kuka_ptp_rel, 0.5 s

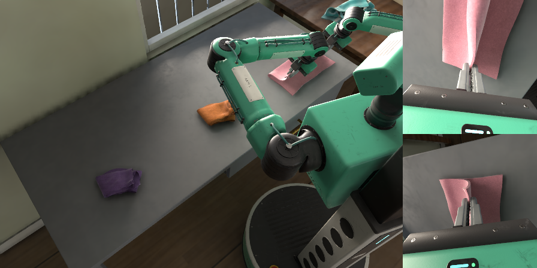R joints 87 56 -89 107 78 -73 120, 625 -278 827, 30 11 -95, -88 -36 -32, 4. L joints 96 7 -99 100 78 -89 27, 537 -64 828, 29 12 -95, -88 -37 -31, 4. Torso joints 485. Base. Camera -300 597 1842, 54 -16 -83, -31 -95 -2

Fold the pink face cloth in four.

R: PTP_REL {A1 -4.35, A2 3.94, A3 -0.77, A4 4.60, A5 -5.91, A6 6.19, A7 2.43}
R: GRIP(0.4)
L: PTP_REL {A1 -2.16, A2 -2.44, A3 -3.14, A4 2.19, A5 -5.37, A6 0.16, A7 5.85}
L: GRIP(0.0)
